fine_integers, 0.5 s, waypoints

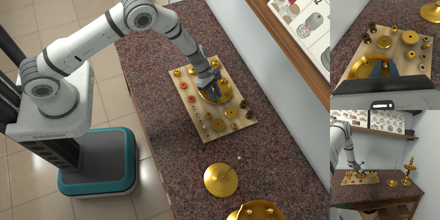R 716 42 50, 43 -51 -75, -76 -65 0, 22. Base. Camera 456 -515 1060, 2 45 -89, 100 -8 -2
71648,4152,5048,24381,-11271,9216,2156,0,0,0

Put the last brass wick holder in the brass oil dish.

69635,388,9984,24395,-11275,9197,2856,-16,0,1
